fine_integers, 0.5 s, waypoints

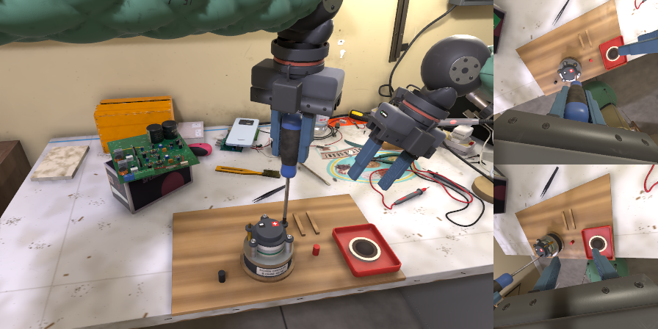R 627 -363 923, 15 40 -91, -33 -84 -42, 60. L 662 -206 1010, 0 0 -100, -84 -54 0, 29. Camera 342 65 1261, 71 -43 -56, -52 -86 1
62740,-36258,92307,-26619,5042,-1093,6001,66241,-20582,100966,27516,-15122,-36,2886

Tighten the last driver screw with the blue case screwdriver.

62674,-36300,92244,-26614,5049,-1098,6001,68534,-20218,100998,31346,1790,12,0
